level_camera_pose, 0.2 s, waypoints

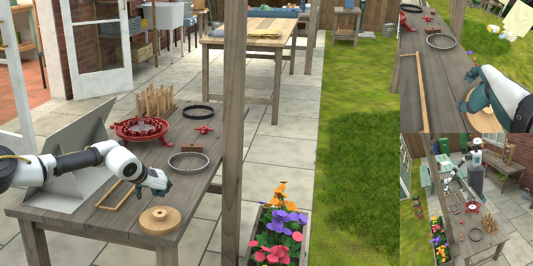R -163 687 1100, -17 93 33, 88 0 48, 60, tips 15 9 124, 24 84 125, 6 84 125, -10 40 66, -21 39 59. Base. Camera 1509, 0 40 92, 100 1 0
R459672525483593533588500548060t500500500i500500500m500500500r500500500l500500500 B500500500

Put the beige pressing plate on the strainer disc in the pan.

R460676524482593533588500548060i500501500
